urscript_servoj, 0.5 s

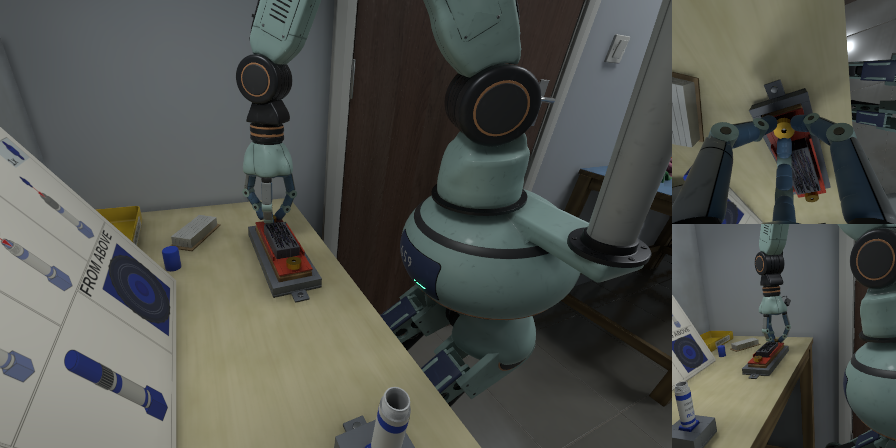R joints 20 18 131 10 23 -169, 310 -123 52, 0 1 -100, -76 65 1, 19, tips 0 -18 146, 16 9 146, -15 9 146. Torso joints 200. Base. Camera 360 469 337, -27 -85 -45, -96 27 7
servoj([0.3514, 0.3064, 2.2792, 0.1788, 0.3978, -2.9468])
rq_move(220)
set_thumb([0.000, -0.018, 0.146])
set_index([0.016, 0.009, 0.146])
set_middle([-0.015, 0.009, 0.146])
set_torso([0.200])
set_base([0.000, 0.000, 0.0000])

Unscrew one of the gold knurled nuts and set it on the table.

servoj([0.3510, 0.2914, 2.2824, 0.1723, 0.4038, -2.4389])
rq_move(213)
set_thumb([0.000, -0.020, 0.146])
set_index([0.017, 0.010, 0.146])
set_middle([-0.016, 0.010, 0.146])
